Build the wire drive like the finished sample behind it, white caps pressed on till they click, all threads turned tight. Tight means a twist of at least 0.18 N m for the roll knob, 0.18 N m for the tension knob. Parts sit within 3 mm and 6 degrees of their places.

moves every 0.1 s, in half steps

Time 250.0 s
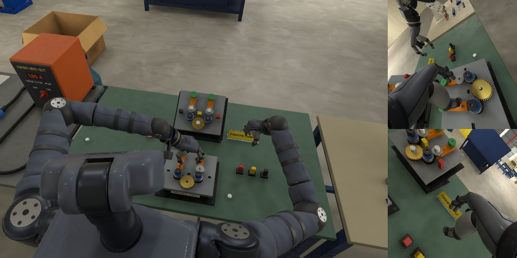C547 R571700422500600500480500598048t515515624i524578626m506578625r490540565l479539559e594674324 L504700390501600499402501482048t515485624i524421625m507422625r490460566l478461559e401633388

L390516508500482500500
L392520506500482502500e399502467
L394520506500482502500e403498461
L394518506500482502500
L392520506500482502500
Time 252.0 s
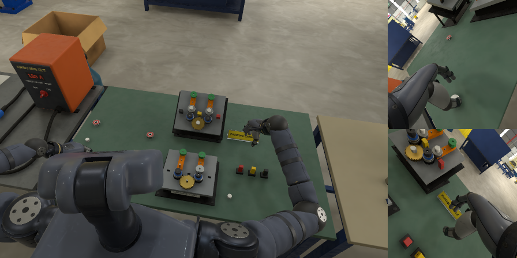C547 R571699422500600500480500598048t515515624i524578626m506578625r490540565l479539559e594674324 L387720398500600500435500424048t515485624i524421625m507422625r490460566l478461559e334642318

L436510505500492502500e498504474
L458508503
L482504501
L496500500500500500500
hold
hold
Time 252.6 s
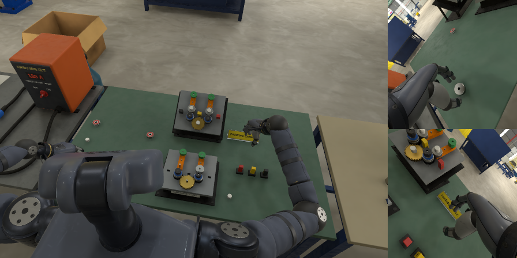C547 R571700422500600500480500598048t515515624i524578626m506578625r490540565l479539559e594674324 L380721398500600500437500422048t515485624i524421625m507422625r490460566l478461559e333643314

L504512504
L507526508
L504532506
L502528502
L502522500
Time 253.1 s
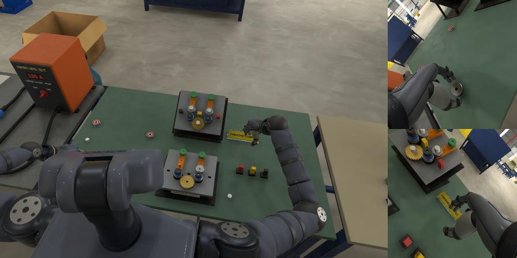C547 R571700422500600500480500598048t515515624i524578626m506578625r490540565l479539559e594674324 L381727400500600500437500422048t515485624i524421625m507422625r490460566l478461559e334642318

L500516500
L498508500
L500504500
hold
hold
Lt500495500i500505500m500505500
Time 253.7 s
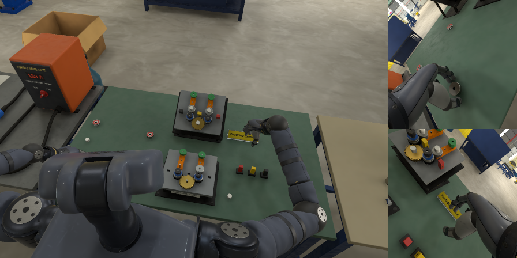C547 R571700422500600500480500598048t515515624i524578626m506578625r490540565l479539559e594674324 L381729399500600500437500422048t515485624i524421625m507422625r490460566l478461559e334642320

hold
L500500500t500495500m500505500
Lt500495500i500504500m500505500
Lt500495500i500504500m500505500
Lt500495500i500504500m500505500
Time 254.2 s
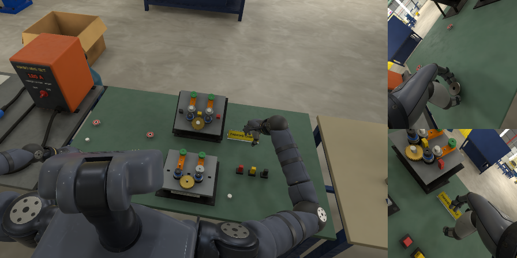C547 R571700422500600500480500598048t515515624i524578626m506578625r490540565l479539559e594674324 L381729399500600500437500422035t515479625i524428625m507430625r490460566l478461559e334643320

Lt500495500i500504500m500505500
Lt500499500i500504500m499500500
Li500502500
Lt501491498m500504498
Lt501484497i499505499m500508498r500500497l501500497
Lt501487497i499504499m500506498
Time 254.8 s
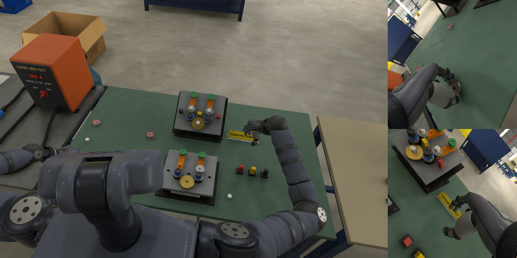C547 R571699422500600500480500598048t515515624i524578626m506578625r490540565l479539559e594674324 L381729399500600500437500422030t515477625i524431625m506432625r490460564l479461558e334643320

L502490500t501487497i499505498m500506498r500500497
L506470500t501487497i499506499m500507498r500500497l501499498
L524458500500504500500l501499498
L554458496500508500500i499506499r500500497l500500498
L584466494500514500500t500485496i499507498m500508497r500500497l500500498
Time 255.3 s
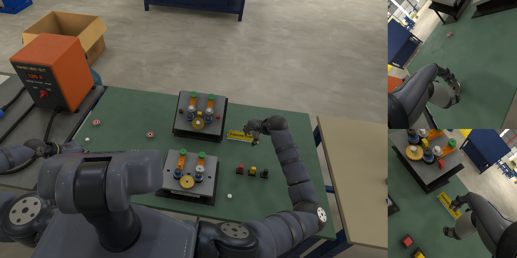C547 R571699422500600500480500598048t515515624i524578626m506578625r490540565l479539559e594674324 L388721399500600500434500425029t515476624i524431625m506432625r490460560l479460554e334642319

L600474495500520500500t501483496i499508498m500509497l500500498
L608478494500522500500t501482495i499509497m500510496r500499498l500499498
L610480494500524500500l500499498e517492571
L610480494500524498500i499508498r500499499e524488579
L610480494500522498500r499499499l500499499e530488584
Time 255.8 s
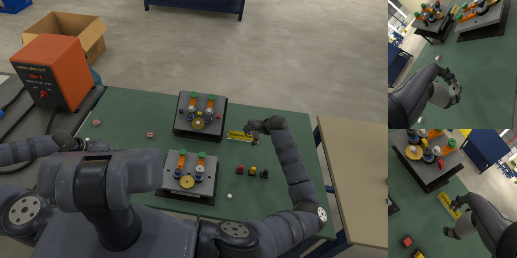C547 R571699422500600500480500598048t515515624i524578626m506578625r490540565l479539559e594673324 L417716397500600500420500440029t515476624i524432625m506433625r490459557l478459551e338640335

L608480492500522500500e540486583
L608480492500524500500
L610480492500524500500r500499499
L610480492500522500500
L610478494500522498500e570488583
